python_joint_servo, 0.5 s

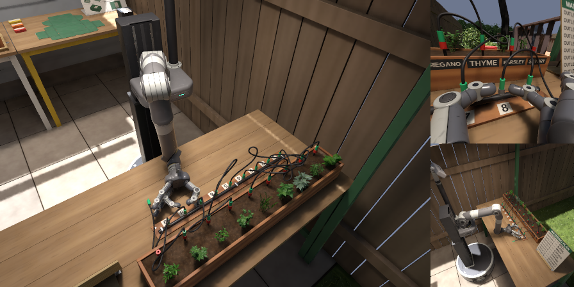R joints 19 68 5 120 35 -116 123, 675 -157 883, 97 -25 -6, -24 -97 2, 22, tips 0 -24 158, 30 117 163, 0 22 160, -30 118 163. Torso joints 799. Base. Camera 1258 -405 1873, -59 39 -70, 52 85 4
arm.servo_j([0.340, 1.186, 0.079, 2.097, 0.616, -2.022, 2.140])
arm.gripper.move(0.022)
arm.move_thumb(0.000, -0.024, 0.158)
arm.move_index(0.030, 0.117, 0.163)
arm.move_middle(0.000, 0.022, 0.160)
arm.move_ring(-0.030, 0.118, 0.163)
torso.move(0.799)
base.move(0.000, 0.000, 0.000)

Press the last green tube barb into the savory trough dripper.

arm.servo_j([0.222, 0.910, 0.081, 2.354, 0.581, -1.596, 1.963])
arm.gripper.move(0.023)
arm.move_index(0.030, 0.124, 0.157)
arm.move_ring(-0.030, 0.124, 0.158)
torso.move(0.800)
